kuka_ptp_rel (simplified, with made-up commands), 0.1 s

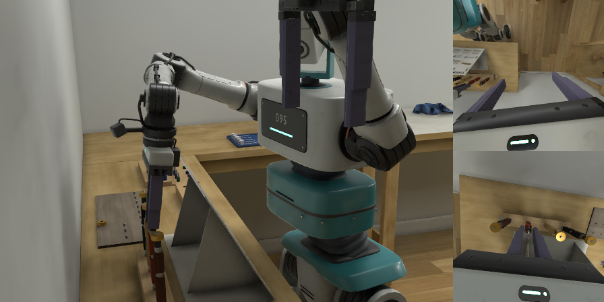R joints 112 5 -101 81 105 -84 -96, 479 23 200, 13 -3 -99, -19 -98 0, 24. L joints 150 4 112 46 29 115 128, 383 485 508, 0 0 -100, 0 100 0, 128. Torso joints 389. Base. Camera 770 1033 635, -41 -87 -27, -90 43 -2

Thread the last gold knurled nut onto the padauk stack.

R: PTP_REL {A1 1.37, A2 0.99, A3 0.97, A4 -0.01, A5 1.00, A6 -1.80, A7 1.18}
L: PTP_REL {A1 0.03, A2 -0.07, A3 0.00, A4 0.06, A5 0.00, A6 0.00, A7 0.01}
